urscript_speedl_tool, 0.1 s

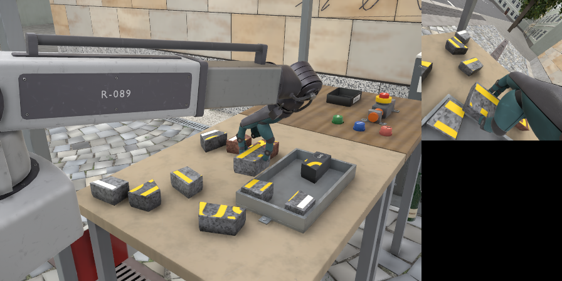R 102 420 862, 1 100 1, -77 0 63, 50, tips 16 14 122, 24 79 123, 7 79 123, -8 29 64, -17 31 56. Base. Camera 533, -1 41 91, 100 2 0

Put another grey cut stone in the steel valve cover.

speedl(in_tool([-0.020, -0.026, 0.019, -0.05, 0.04, 0.00]), a=5)
rq_move(159)
set_thumb([0.000, 0.000, 0.000])
set_index([0.000, 0.000, 0.000])
set_middle([0.000, 0.000, 0.000])
set_ring([0.000, 0.000, 0.000])
set_little([0.000, 0.000, 0.000])
set_base([0.066, -0.142, 0.01])
